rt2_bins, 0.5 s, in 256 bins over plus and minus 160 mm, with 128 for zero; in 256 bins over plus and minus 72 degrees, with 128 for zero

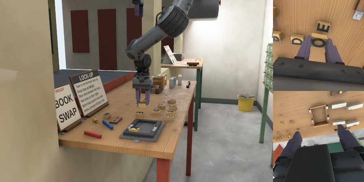R 447 -294 551, 0 0 -100, 0 -100 0, 94. L 255 307 72, 0 0 -100, 100 1 0, 37. Base. Camera -73 1505 395, 28 -94 -21, -96 -29 -1

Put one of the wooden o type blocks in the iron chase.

0 128 128 128 128 128 128 0 122 228 127 128 128 128 182 128 128 128
